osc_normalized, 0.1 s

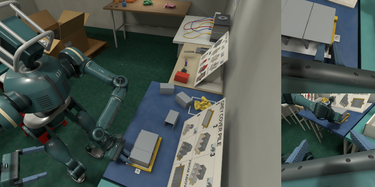R 328 -252 201, 49 80 -35, 86 -52 1, 110. L 572 -20 39, 73 13 -67, 17 -98 0, 17. Base. Camera 824 -278 826, -39 60 -70, 86 52 -4

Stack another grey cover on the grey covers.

[0.000, 0.000, 0.000, 0.000, 0.000, 0.000, -1.00, -0.064, -0.009, 0.065, -0.007, -0.001, -0.001, 0.70, 0.000, 0.000, 0.000]
